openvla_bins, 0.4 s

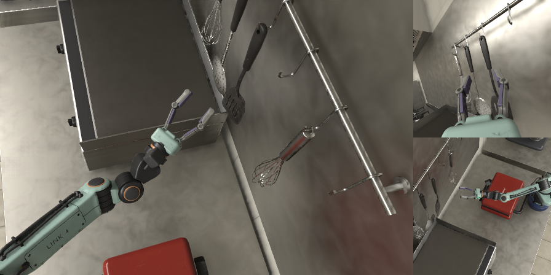R -19 -60 630, 64 -77 2, 76 63 -17, 46. Camera 1027, 13 -40 -91

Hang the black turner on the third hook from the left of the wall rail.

126 130 128 126 127 127 127
